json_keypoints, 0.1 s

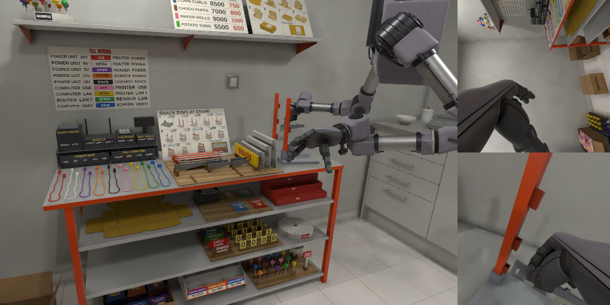R 510 -573 174, 21 2 -98, 51 -86 9, 0, tips 15 41 123, 21 54 125, 5 53 125, -12 43 55, -28 41 50. L 235 435 275, 6 86 -51, -98 -6 -21, 96, tips 15 12 123, 26 -105 124, 5 -106 125, -16 -106 122, -40 -102 103. Base. Camera 139 1293 555, 36 -88 -29, -92 -39 2
{"right": {"points": [484.8, -575.8, 290.8, 505.0, -564.6, 172.6, 515.1, -581.8, 174.4], "thumb": [15.0, 41.0, 123.1], "index": [21.0, 53.5, 125.2], "middle": [5.0, 52.5, 124.9], "ring": [-11.8, 42.9, 55.3], "little": [-27.8, 40.5, 50.3]}, "left": {"points": [228.3, 332.6, 336.5, 178.4, 431.7, 262.7, 291.5, 439.1, 287.3], "thumb": [15.1, 12.0, 123.1], "index": [25.9, -105.4, 124.4], "middle": [5.0, -106.2, 125.3], "ring": [-16.1, -106.3, 121.7], "little": [-39.7, -102.0, 103.2]}, "base": [0.0, 0.0, 0.000]}

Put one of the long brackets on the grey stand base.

{"right": {"points": [500.0, -588.1, 288.2, 523.4, -578.8, 170.4, 533.9, -595.6, 172.9], "thumb": [22.0, 80.2, 98.9], "index": [19.0, 28.6, 111.2], "middle": [5.0, 31.8, 111.5], "ring": [-11.6, 42.5, 55.6], "little": [-27.5, 40.1, 50.7]}, "left": {"points": [228.4, 332.6, 336.5, 178.5, 431.7, 262.6, 291.6, 439.2, 287.3]}, "base": [0.1, 0.2, 0.000]}
